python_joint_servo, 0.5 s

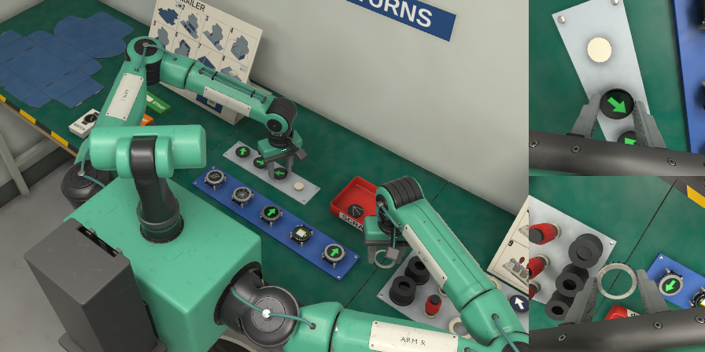R joints 114 71 -103 134 -78 92 -155, 401 -303 134, 0 0 -100, -61 80 0, 49. L joints 99 31 -107 106 94 -77 135, 544 99 28, 0 1 -100, -88 48 0, 42. Torso joints 511. Base. Camera -328 -562 1226, 52 42 -74, 62 -78 -2
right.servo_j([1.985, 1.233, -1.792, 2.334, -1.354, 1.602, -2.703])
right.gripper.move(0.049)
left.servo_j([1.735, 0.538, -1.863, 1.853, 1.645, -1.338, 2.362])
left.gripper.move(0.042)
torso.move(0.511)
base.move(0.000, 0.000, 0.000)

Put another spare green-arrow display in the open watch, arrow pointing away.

right.servo_j([1.984, 1.234, -1.792, 2.335, -1.355, 1.601, -2.704])
right.gripper.move(0.039)
left.servo_j([1.764, 0.512, -1.841, 1.871, 1.677, -1.362, 2.190])
left.gripper.move(0.038)
